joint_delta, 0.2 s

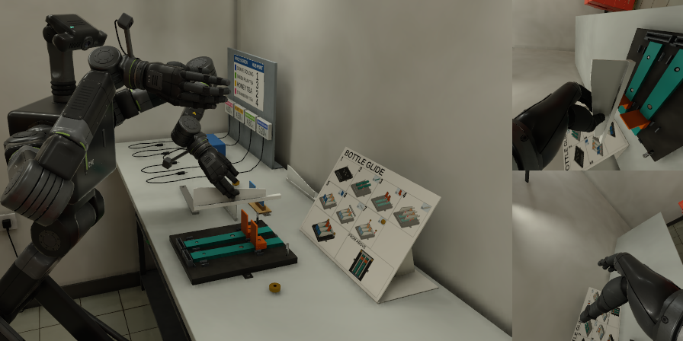R joints 96 58 -44 126 -134 91 -36, 471 -246 546, 83 54 -11, 54 -84 -8, 96, tips 15 -12 123, 21 106 124, 4 106 125, -13 107 122, -28 104 102. L joints 114 25 -115 123 42 -57 37, 465 19 177, 60 28 -75, -37 93 4, 0, tips 16 -41 124, 24 -53 125, 7 -51 125, -10 -43 56, -22 -42 51. Torso joints 314. Base. Camera 688 -1245 721, -12 93 -35, 99 13 2

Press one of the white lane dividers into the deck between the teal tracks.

R501499500500500501500500 L481467504490487519489500t504460476i495519491m497520487r500500500l500500500 B500500500
